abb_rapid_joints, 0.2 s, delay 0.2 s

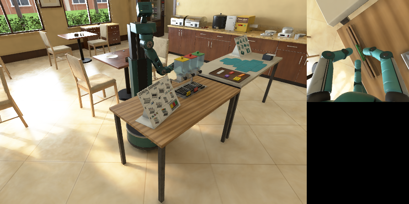R joints -94 22 88 38 -55 126, -32 564 814, -14 45 -88, 70 -59 -41, 32, tips 0 -24 152, 21 12 152, -21 12 152. Torso joints 598. Base. Camera 1669 -689 1613, -78 37 -51, 43 90 -2
MoveAbsJ [-94.1,22.4,88.0,37.7,-55.5,126.4], vmax, fine, tool0;
g_MoveTo 32.1;
Set_thumb [0.0,-24.2,152.2];
Set_index [20.9,12.1,152.0];
Set_middle [-21.3,12.3,152.1];
Set_torso [597.8];
Set_base [0.0,0.0,0.0];

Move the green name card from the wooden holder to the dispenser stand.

MoveAbsJ [-94.6,21.7,86.7,37.3,-53.9,125.0], vmax, fine, tool0;
g_MoveTo 23.1;
Set_thumb [0.0,-19.1,152.2];
Set_index [17.9,10.1,152.0];
Set_middle [-17.3,10.3,152.1];
